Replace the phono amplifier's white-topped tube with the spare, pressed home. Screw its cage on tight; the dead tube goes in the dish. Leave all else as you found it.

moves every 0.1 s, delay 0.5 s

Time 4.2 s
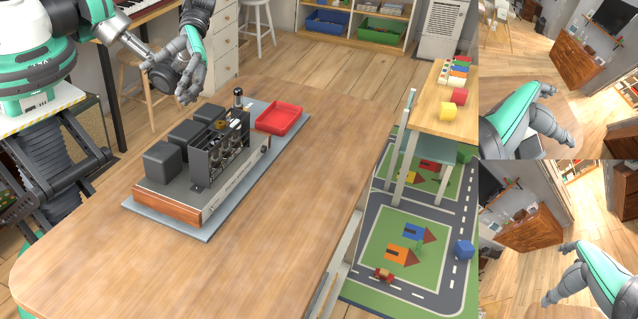C537 R369574361579545458443528423096t515488623i524605624m506606625r490540567l479539562e270578420 L459598446432543441430484569096t515512623i521394624m504394625r487393622l472396602e448641537

Lr501521455l504540454
Lr501505474l502511463
Ll501500487
Rt500501500i500497501m500499500 Lt500499500i500503501m500501500r501501496l501498494
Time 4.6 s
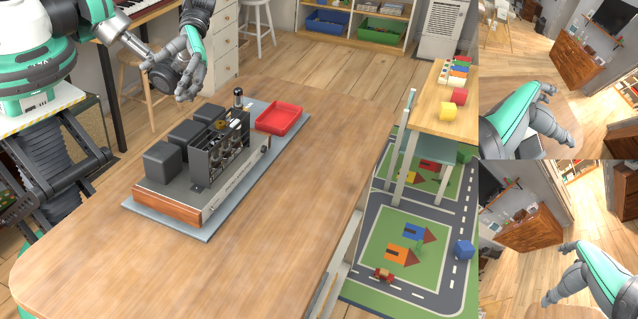C537 R369574361579545458443528423096t515488623i524605624m506606625r490540566l479539560e270578420 L459598446432543441430484569096t515512623i523395624m505394625r488437614l474422609e448641537

R509502503499496500500t500506501i500490501m500493500 L503502502499505496500t500494501i500510501m500507500
R522506507498490501500t500512501i500485501m500488500 L507506505498512491500t500489501i500515501m500512500r500500499l500499498
R537510512496483502500t500514501i500488500m500488500 L512511508496520485500t500485501i500512500m500512500
R547513515495478503500t500511500i500497500m500489500 L515515509495526481500t500487500i500510499m500512500
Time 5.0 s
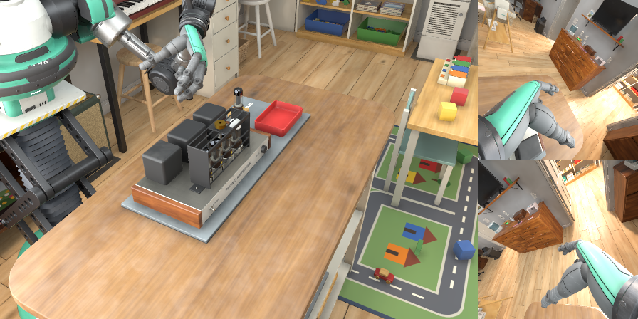C537 R369574361579545458443528423096t515488623i524605624m506606625r490540566l479539560e270578420 L459598446432543441430484569096t515512623i524395624m506394625r490460568l479462562e448641537

R552515519494476503500t500504500i500498500m500495500 L516516510495529479500t500488500i500511500m500512500
R552516522494475503500t500503500i500498500m500499500 L515516511495530478500t500487500i500512500m500512500
R549517525494474503500t500509500i500494500m500497500r500500498l500501498 L515516511495530477500t500486500i500513500m500512500
R547517527494473503500t500501500i500499500m500498500r501500500l500500499 L514516511494530477500t500489500i500505500m500512500
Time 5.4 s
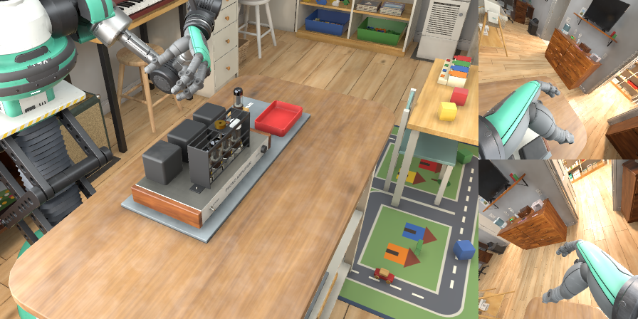C537 R377576364583545467453525415080t515499624i524591626m506596625r490540566l479539560e272580417 L462601448429550450440493580080t515502624i524409626m506405625r490460566l479461560e449640538

R545519530494473503500r500500501 L514516512494530477500t500497500i500505500m500505500
R544520532494473503500r500500501 L513516512494530477500t500498500m500505500e513474498
R541522534494472503500 L513516512495530476500i500502500m500501500e515470503
R539523537494471503500 L514516512495530476500t501487498i499506499m500507498r500499498l500500498e514469507
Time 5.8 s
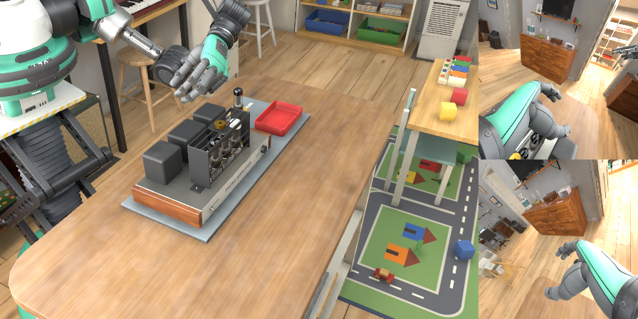C537 R398582373587548493484516403069t515506624i524588626m506591625r490540566l478539560e281585408 L468608453431568475478512597050t515486624i524422625m506419625r490460566l479461560e453633536

R535526539493471503500 L513516513494530477500t500498500i500501500m501501500r500499500l501500500e512470507
R532528540493470503500 L513517513494530478500i500499500l500500501e510472508
R528529541493468503500 L512517513495529478500r500500501l500500501e508477507
R524532542493467504500 L512517513495528478500m500499500e506482507
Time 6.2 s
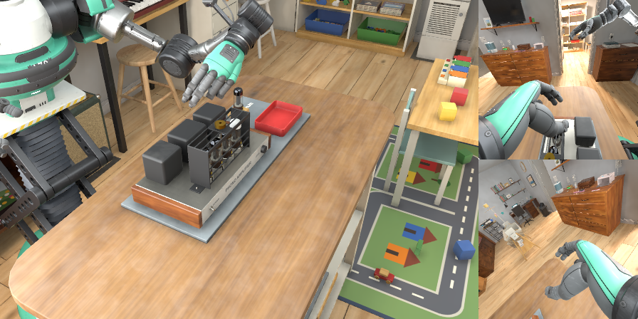C537 R416591386582553522521508403069t515505624i524589626m506589625r490540566l478539559e291593400 L475616458450586495524520595039t515481624i524427625m506427625r490460566l479461560e458623535

R519534541492466504500 L510513511495525481500e504487507
R515535540492465504500 L508510509496519486500e503489508
R509532534493469503500 L504506506498511492500e502494505
R505525527494475502500 L502503503499505496500
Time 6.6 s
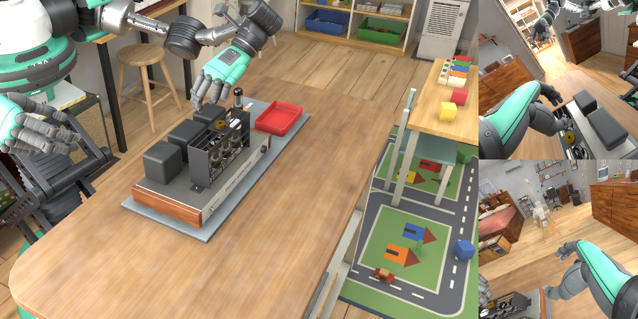C537 R429602403564560549559502419069t515505624i524589626m506589625r490540566l478539559e304603394 L481623463478598503565513575035t515478624i524428625m507428625r490459566l479461560e463612537

R502516516496485501500
R500507507498493501500 L499499500500500500500
hold
hold
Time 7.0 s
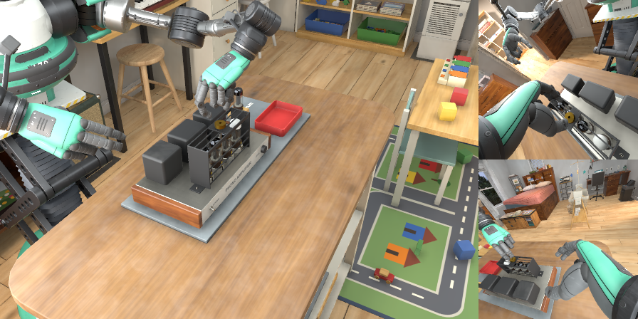C537 R435616419533568566589500455069t515505624i524589626m506589625r490540566l478539559e317613393 L486628467499600500584501554036t515479624i524427625m507428625r490459566l478461560e464608540

hold
hold
hold
hold
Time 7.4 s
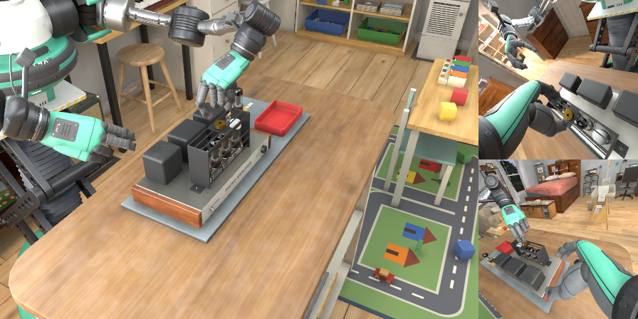C537 R435621423523571567595500468069t515505624i524589626m506589625r490540566l478539559e321615393 L486628467500600500585500553036t515479624i524427625m507428625r490459566l478461560e464608540

hold
L501510500t500499500i500501500m500501500
L503519500
L503523501
L502518500
L500510500
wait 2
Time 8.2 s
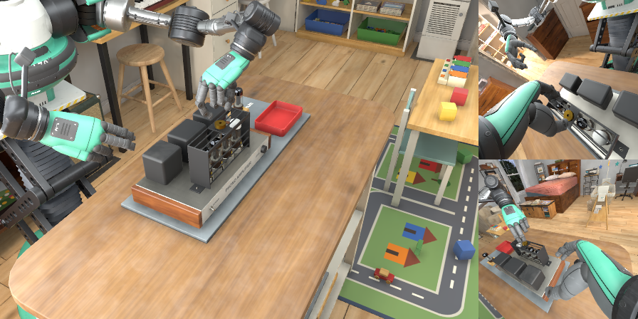C537 R435620423523571567594500467069t515505624i524589626m506589625r490540566l478539559e321615393 L486630467500600500585500553036t515478624i524427625m507428625r490459566l478461560e464609541

hold
hold
hold
hold
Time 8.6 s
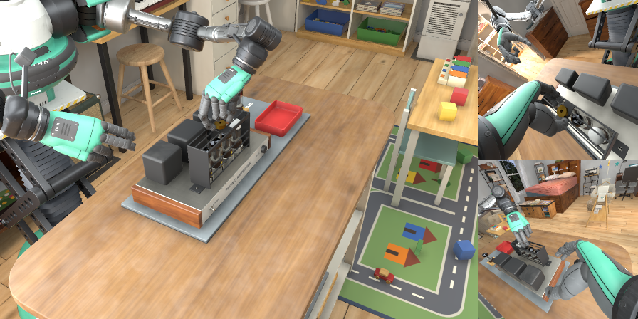C537 R435621423523571567594500467069t515505624i524589626m506589625r490540566l478539559e321615393 L486636467500600500585500553035t515478624i524428625m506428625r490459566l478461560e464611541

hold
L500501501t500495500i500505500m500504500
L500502501500499500500
L500502501m500505500
L500500501500498500500t500496500i500505500m500505500
Lt500496500m500505500
L500500500500498500500t500496500i500505500m500505500
L500500500t500501500i500505500m500499500
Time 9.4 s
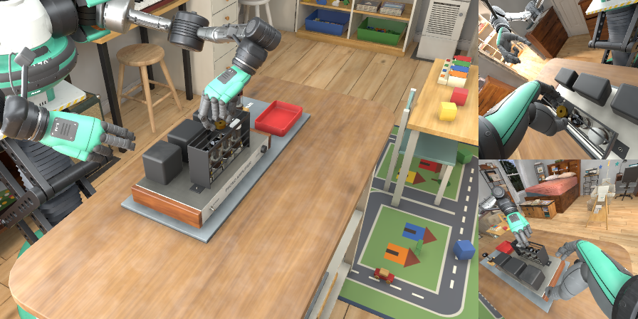C537 R435621423523571567594500467069t515505624i524589626m506589625r490540566l478539559e321615393 L487637467500600500585500553027t515474624i524432625m506432625r490459566l478461560e463612541

L500500500500495500500t500498500i500501500m500501500
L501500500501476500500t501491498i499503499m500504498r500500499l500500499
L501500500501455499500t501483495i499505498m499508497r500500497l501500497e499511544
L501500501500443499500t501490497i499504498m500505498
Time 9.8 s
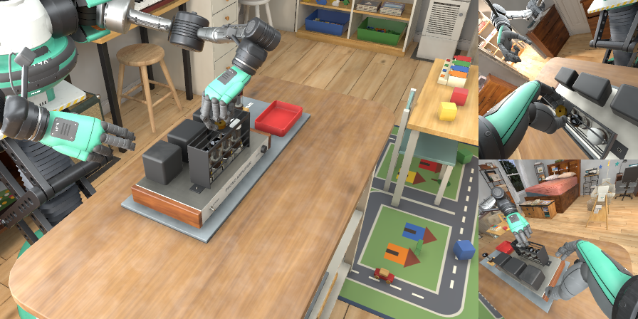C537 R435621423523571567594500467069t515505624i524589626m506589625r490540566l478539559e321615393 L487637467500600500584500555021t515472625i524436625m507435626r490459566l478461560e464612542

L500500501499441500500t501489497i499507498r500500497
L501499500500441500500t502488497i498508498m500505499r500500497l501500497
L501500500500441500500t502486496i498509497m499507498
L501500500500441499500t502484495i498510497m499508497r500500497
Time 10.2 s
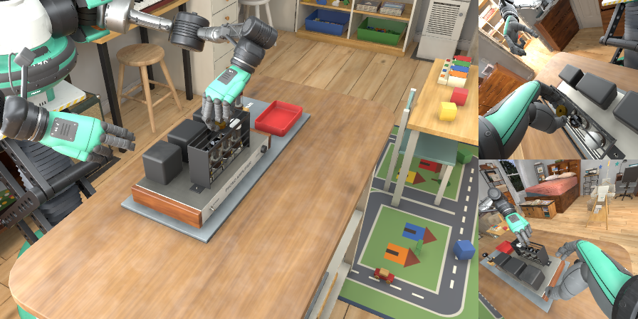C537 R435621423523571567595500467069t515505624i524589626m506589625r490540566l478539559e321615393 L487637467501600501563499578019t515470624i524436626m506437625r490459565l478461559e464614550

L501500500500440500500t502482494i498511497r500500497l500500498
R501500500 L501500500500440500500t502481494i498511497l500500498
L502500500500440500500r500499497l500499498
L502500500501440499500
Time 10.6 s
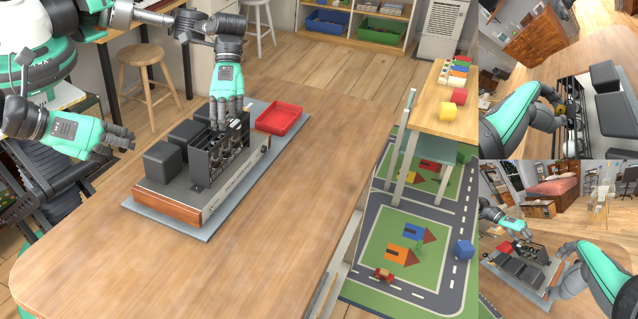C537 R435620423523571567594500467069t515505624i524589626m506589625r490540566l478539559e321615393 L487637467500600501487499599019t515470624i524436625m506437625r490460561l479461555e462616567

L502500500501441499500e504501453
L502500501501448499500r499499499l500499499
L501500500501457500500e504483465
L500500500501462501500e509454475
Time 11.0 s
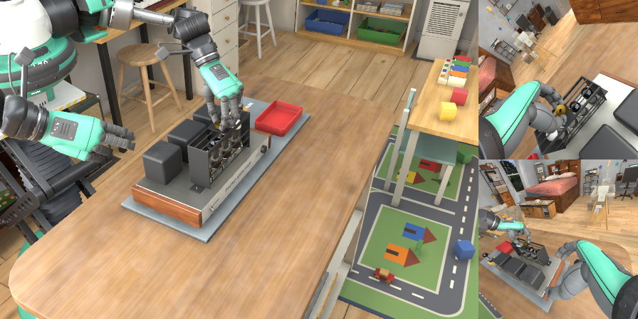C537 R435620423523571567594500467069t515505624i524589626m506589625r490540566l478539559e321615393 L487637467500600500413500549018t515470624i524437625m506438625r490459558l479460553e462616563

L500500500501458501500r500499499l500499499e509430476
L501500501501452501500e501427469
L501500501501447501500e492437461
L500500501501444500500e485450457
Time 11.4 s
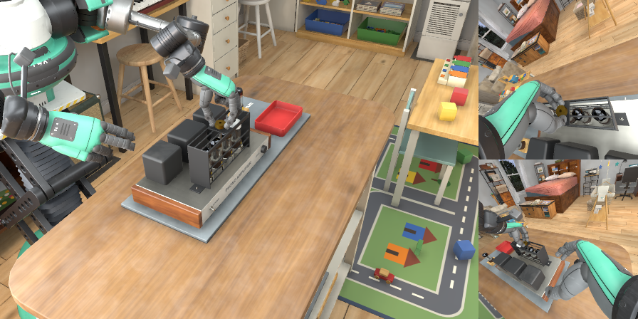C537 R435621423523571567594500467069t515505624i524589626m506589625r490540566l478539559e321615393 L487637467501600499400500490018t514470624i524437625m506438625r490458557l479459552e463615547

L500500502501441500500t505480494r500499500e481464456
L500500502501440500500e478474457
L500499501500453500500e483486467
L500499501500475500500
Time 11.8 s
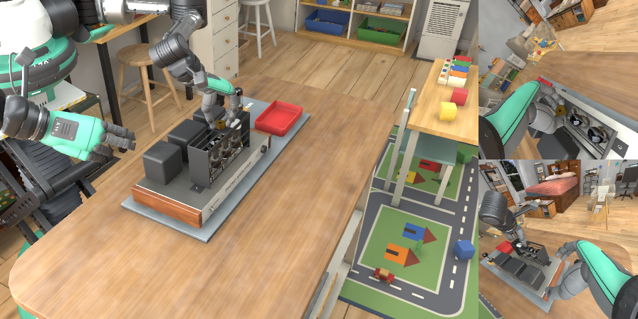C537 R435620423523571567594500467069t515505624i524589626m506589625r490540566l478539559e321615393 L487637467500600500425500433018t513470624i524437625m506438625r490458556l478458551e464589535

hold
hold
hold
L500498501t503485495i498508497m500504498
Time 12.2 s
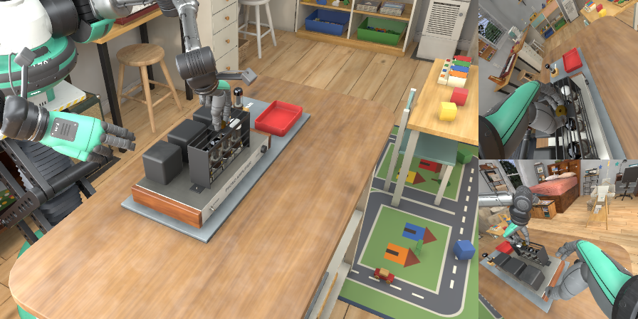C537 R435621423523571567594500467069t515505624i524589626m506589625r490540566l478539559e321615393 L487637467501600500493501400018t515470624i524437625m506438625r490457556l478458551e456577519

L500495501t501495499i499503500m500501500e498495501
L500493501t500501500i500499500m500499500e498494499
L500492501t500501500i500499500m500499500e498494499
L499494501t500502500i500498500m500498500e499497501
L499495500t500504500i500496500m500496500r500500501l500500501e498494500
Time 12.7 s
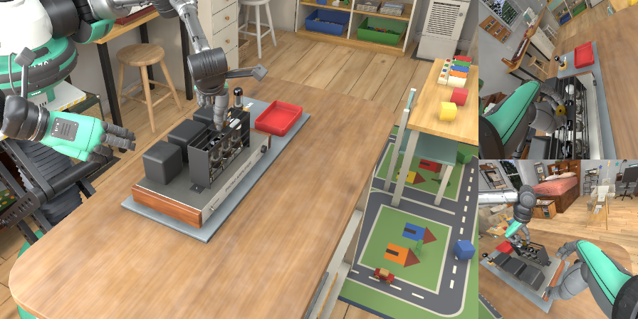C537 R435621423523571567594500467069t515505624i524589626m506589625r490540566l478539559e321615393 L487637467500600500500500400018t515470624i524437625m505438625r490457556l478458551e455578518

L500495500t500507500i500493500m500492500r500503503l500502504
L500495500m501493500r500503504l500501503
Lr500501504l501502505
Lr500500503
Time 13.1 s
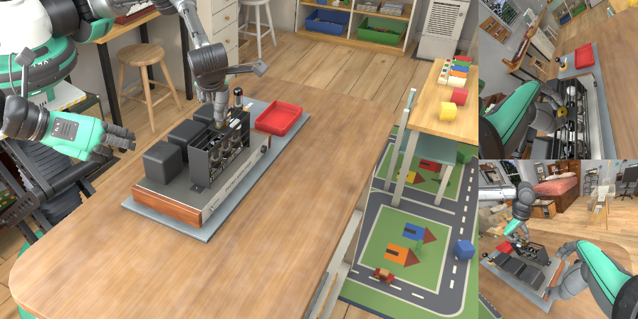C537 R435621423523571567595500467069t515505624i524589626m506589625r490540566l478539559e321615393 L487634468500600500499500400020t515471624i524436626m505437625r490457556l478458551e454576518

Lr500500502l500500503
Lr500500502l500500503
Lr500500502l500500502
Lr500500502
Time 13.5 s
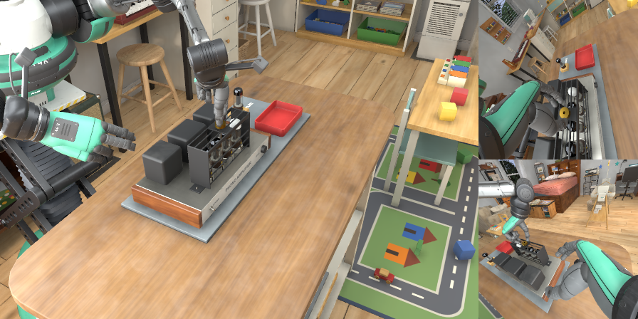C537 R435621423523571567594500467069t515505624i524589626m506589625r490540566l478539559e321615393 L487633467500600500499500400034t514478624i524429626m506429625r490460560l478460554e454574517

Lr500500502l501500501
Lr500500502
Lr500500502
L500500500500512500500
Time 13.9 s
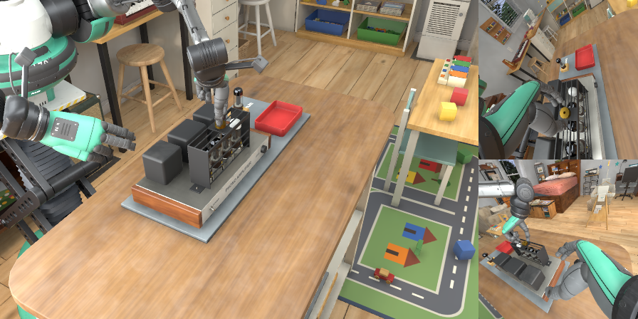C537 R435621423523571567594500467069t515505624i524589626m506589625r490540566l478539559e321615393 L487633467500600500499500400035t514478624i524429626m506428625r490459563l478460558e454574517

L500500500499534500500
L500499500499551500500e504476529
L500498501500558500500
L500498501500559500500
L501499500500559500500e505484545
L501499499499558500500
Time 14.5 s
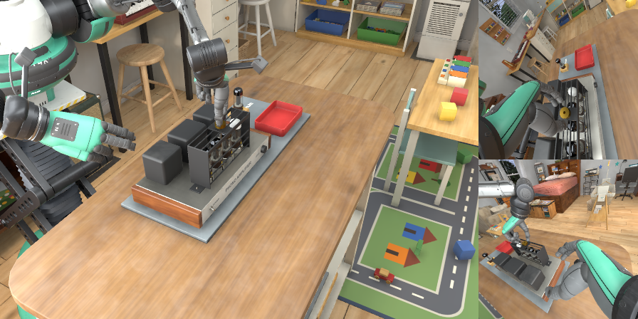C537 R435621423523571567594500467069t515505624i524589626m506589625r490540566l478539559e321615393 L487633467500600500488500401035t514478624i524429626m506428625r490460566l479460559e455572520

L500500500500558500500
L499500500500559500500e505505555
L499500500500559500500
L500499500499558501500e501514550
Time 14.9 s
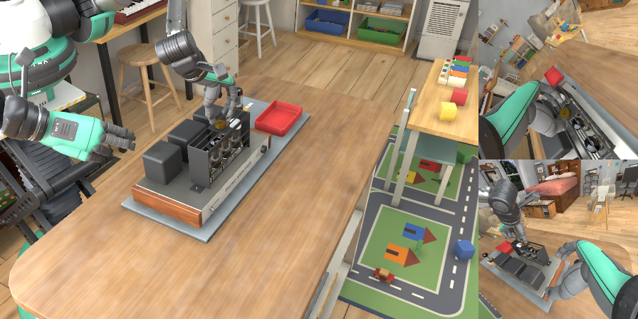C537 R435620423523571567595500467069t515505624i524589626m506589625r490540566l478539559e321615393 L487633467500600500421500439035t514478624i524429626m506428625r490460566l479460559e457564536

L501500501499555501500
L501500501499552500500
L501500500499549500500
L501500500499547501500
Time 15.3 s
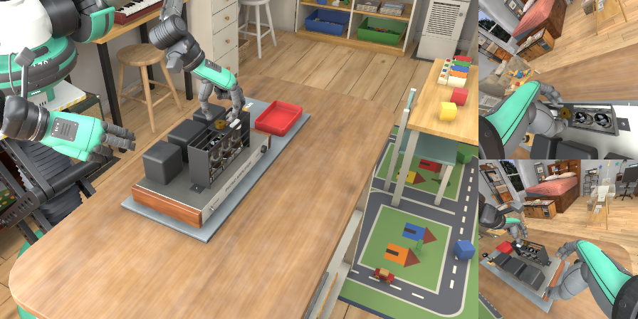C537 R435621423523571567594500467069t515505624i524589626m506589625r490540566l478539559e321615393 L487633467500600501401500517035t514478624i524429626m506428625r490460566l479460559e459565557

L501500500500546501500e507530505
Re501500500 L500500500500547501500e510537495
L500501501500550502500
L500500501500554502500
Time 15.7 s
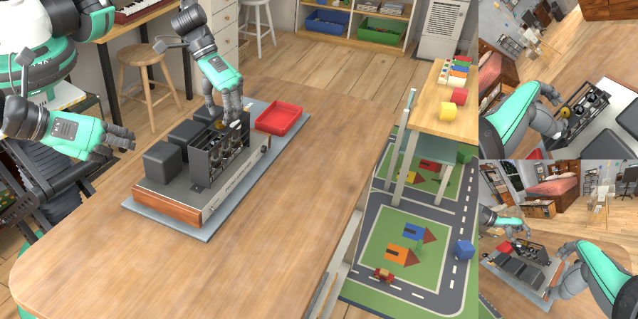C537 R435621423523571567594500467069t515505624i524589626m506589625r490540566l478539559e321615393 L487633467501600501440500580035t514478624i524429626m506428625r490460566l479460559e460572571

L499501500499558501500
L499500499499560500500
L499500499499552500500
L499500500500531500500
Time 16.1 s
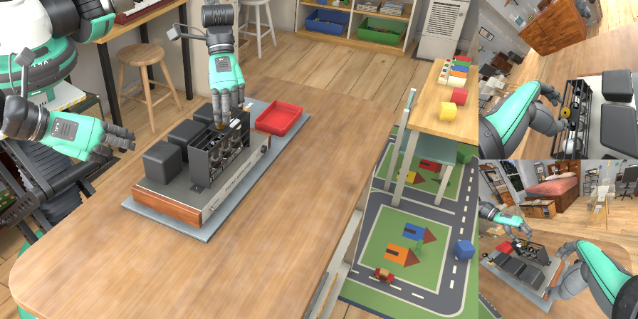C537 R435620423523571567594500467069t515505624i524589626m506589625r490540566l478539559e321615393 L487632467501600501501499600035t514478624i524429626m506428625r490460566l479460559e464585569

L499500501501513500500
L500500502501504500500
L500500501501502500500
L500500500500502500500
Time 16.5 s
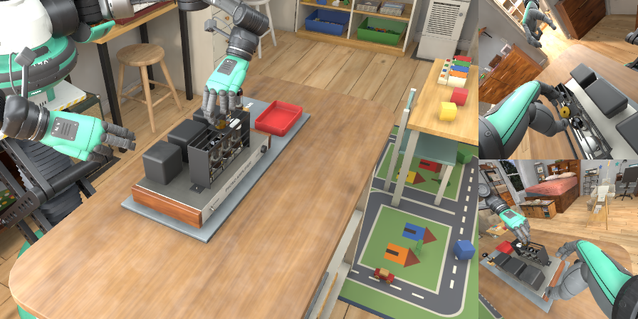C537 R435621423523571567594500467069t515505624i524589626m506589625r490540566l478539559e321615393 L487632467501600500572500570035t514478624i524429626m506428625r490460566l479460559e466590551

L500501499
L500503500500501500500
L500506500e500498499
L500507501
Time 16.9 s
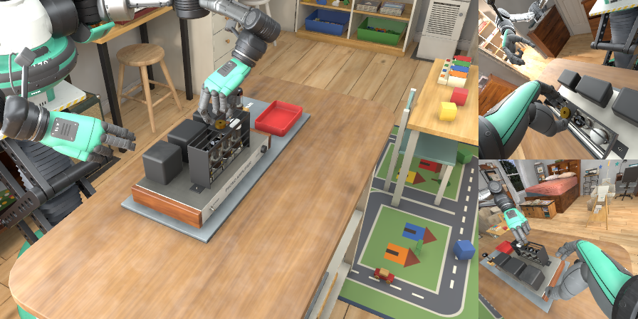C537 R435620423523571567594500467069t515505624i524589626m506589625r490540566l478539559e321615393 L487632467500600500584500554035t514478624i524429626m506428625r490460566l479460559e466590547

L500506500
L500504500
L500503500
hold
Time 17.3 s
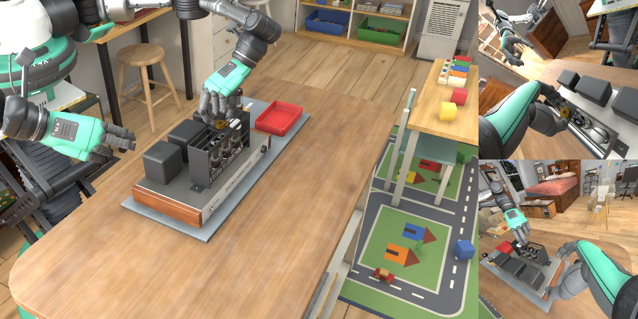C537 R435621423523571567594500467069t515505624i524589626m506589625r490540566l478539559e321615393 L486633467500600500585500552035t514478624i524429626m506428625r490460566l479460559e466591546

hold
hold
hold
hold
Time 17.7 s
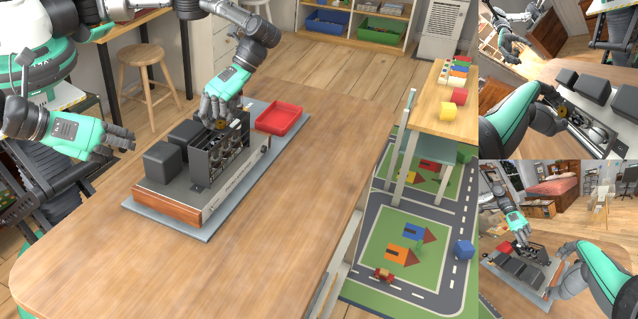C537 R435621423523571567594500467069t515505624i524589626m506589625r490540566l478539559e321615393 L487636467500600500585500553035t514478624i524429626m506428625r490460566l479460559e466591547

hold
L499502500t501495500i500506500m500505500
L499503500500499500500
L499503501500498500500t500495500i500506500
Lt500496500i500506500m500505500
L499501500500499500500t500496500i500506500m500505500
L499500500500499500500t500496500i500506500m500505500
L500500500500498500500t500499500i500502500m500501500
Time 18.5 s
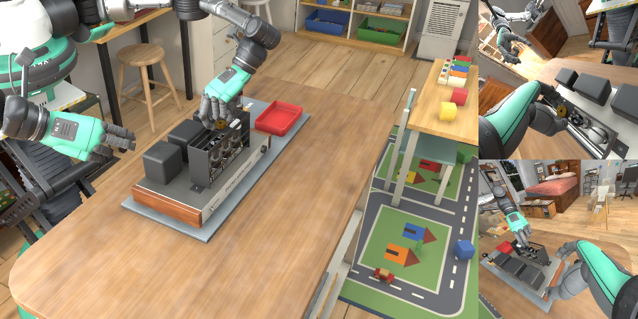C537 R435621423523571567594500467069t515505624i524589626m506589625r490540566l478539559e321615393 L486637467500600500585500553028t515475624i524433626m506432625r490460566l479460559e466591547

L500500500500498500500t502484495i499507497m499506497r500500499l500500499
L500500500500498500500t503470488i497514494m499512494r500500497l500500497
L500500500t505461482i496519492m499517491
L500499500500499500500t505463483r500500497
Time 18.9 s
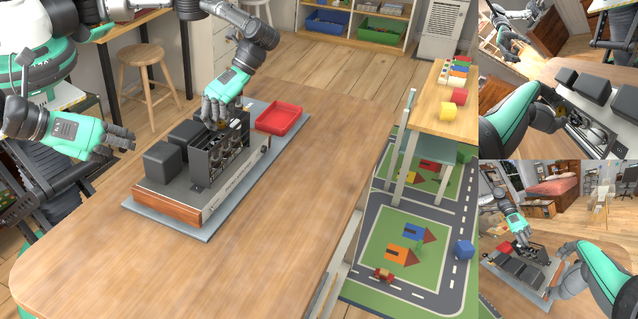C537 R435621423523571567594500467069t515505624i524589626m506589625r490540566l478539559e321615393 L486637467500600500584500555021t515473625i524438626m506436625r490460566l479460559e466591548

L500499499500498500500t504463483i497520492m499518492r500500497l501500498
Ll501499498
L500499499500498500500r500500497l501499498
L500499499500496500500r500500497l500500498
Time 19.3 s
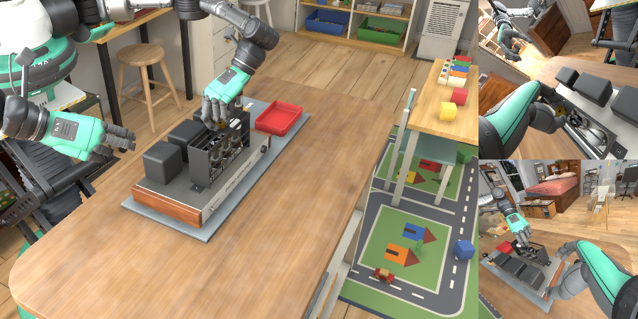C537 R435621423523571567594500467069t515505624i524589626m506589625r490540566l478539559e321615393 L486637467500600500582500557017t515470624i523439625m506437625r490460563l479460557e466591549

L500499499500491500500
L500499499500483499500i496519492r500499497l500500498
L500499499500475499500t503466485i496518493m502514494l500499498
L500499499500471500500t504465484i496518492m502514493e497496529
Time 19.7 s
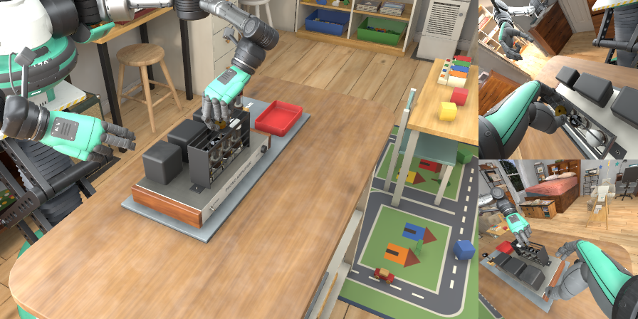C537 R435620423523571567594500467069t515505624i524589626m506589625r490540566l478539559e321615393 L486637467500600500581500558016t515470624i524440625m504438625r490460560l479460555e466592549

L500499499500470500500t504466485r499499499l500499499
L501499499500470500500t503473490i496514495m500511495r499499499l500499499
L501499500500470500500t504473490
L501499500499470500500t505471489i495514495m499512495r500498499e494489522
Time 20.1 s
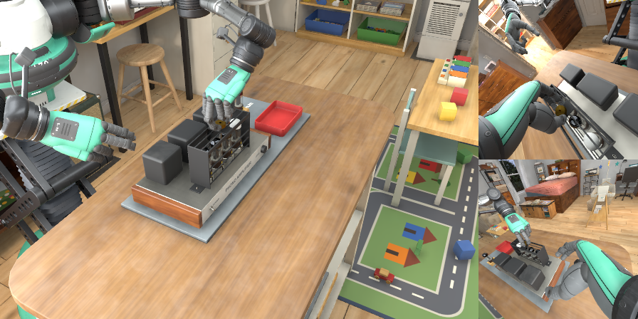C537 R435620423523571567595500467069t515505624i524589626m506589625r490540566l478539559e321615393 L486637467500600501567499574015t515470624i525440625m504439624r491459557l479460552e466591556

L501499499500470499500t506468486i495517493m499515493
L502499499500470499500t506471489i496515494m500513494
L502499499500469500500t506468486i496517493m500515493
L502499499500469500500t506464484i496519492m500516493
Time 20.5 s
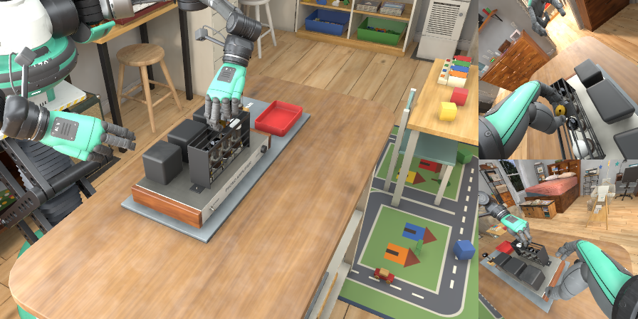C537 R435620423523571567594500467069t515505624i524589626m506589625r490540566l478539559e321615393 L486637467500600501531500595016t513470624i525440625m506437625r490458556l478458551e465590566

L502499500500471500500t506463482i496520491m499516492
L502499500500481499500
hold
Lm500516492
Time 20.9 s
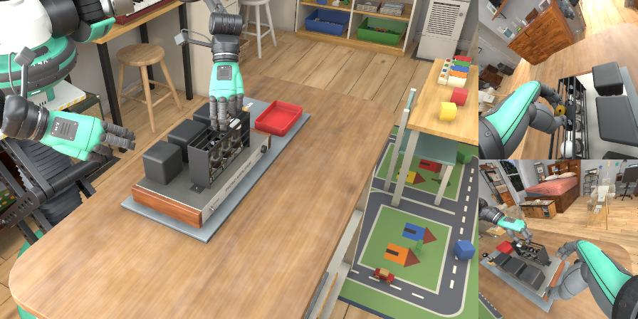C537 R435620423523571567594500467069t515505624i524589626m506589625r490540566l478539559e321615393 L486637467500600500489500599016t514470624i525440626m506438625r490457556l478458551e463585572

hold
hold
L502497499t503480493i496510496m499508496
L501495499t499500500i499500500m499500500
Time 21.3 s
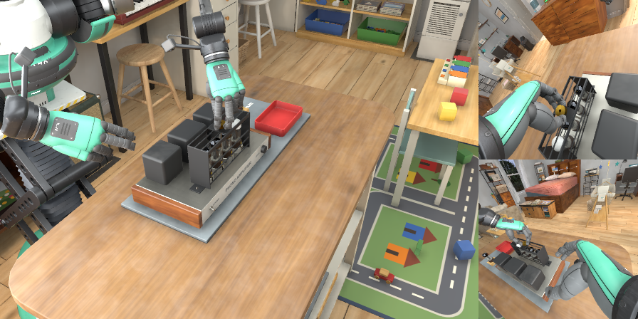C537 R435620423523571567594500467069t515505624i524589626m506589625r490540566l478539559e321615393 L486637467500600499463501593015t514469624i527441625m506438624r490457556l478458551e462583573

L501493499t500501500i500499500m499499500
L501491500t500501500i500498500m500498500
L501492500t500500499i500498500m500497500
L500494500t500502500i500496500m500497500
L500495500t501507500i499490500m500491500r500501502l500501501
L500495501i498490500r500502506l501502505
